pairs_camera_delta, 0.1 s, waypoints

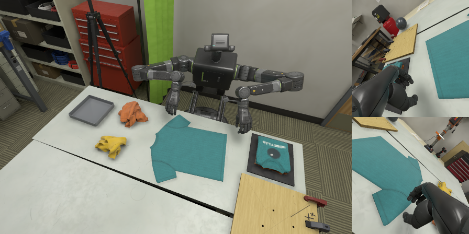R -5 -41 1323, -2 68 73, -25 70 -66, 33, tips 15 24 124, 21 71 125, 4 73 125, -12 73 122, -27 75 109. L 377 70 1221, -2 68 73, -16 -73 67, 31, tips 15 -25 124, 21 -70 125, 4 -72 125, -12 -73 122, -27 -75 109. Base. Camera 1026, 2 -68 -73

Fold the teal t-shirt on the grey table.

R: position x=+26 y=+20 z=+30 rotation rx=-0.1 ry=+0.0 rz=+0.0 grip=+2 thumb thumb_x=+0 thumb_y=-2 thumb_z=+0 index index_x=+0 index_y=+1 index_z=+0 middle middle_x=+0 middle_y=-2 middle_z=+0 ring ring_x=+0 ring_y=+0 ring_z=+0 little little_x=+0 little_y=+1 little_z=+0 | L: position x=-47 y=+28 z=+27 rotation rx=-0.7 ry=+11.0 rz=+12.3 grip=+4 thumb thumb_x=+0 thumb_y=+3 thumb_z=+0 index index_x=+0 index_y=-2 index_z=+0 middle middle_x=+0 middle_y=+0 middle_z=+1 ring ring_x=+0 ring_y=+0 ring_z=+0 little little_x=+0 little_y=+0 little_z=+0
